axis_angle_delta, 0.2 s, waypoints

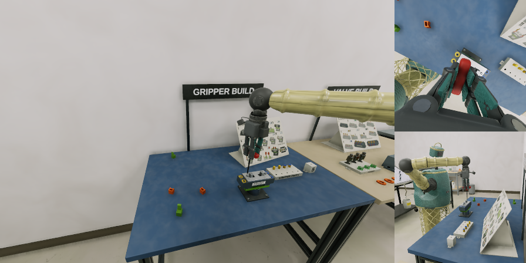R 636 -259 247, -1 0 -100, 41 -91 0, 19. Base. Camera 143 -3 559, 92 -3 -39, -3 -100 0

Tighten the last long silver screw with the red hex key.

position: -0.1 0.0 -0.9; rotation: 0.03 -0.04 1.00 1.1; gripper: 0.0
base: 0.0 0.0 0.0
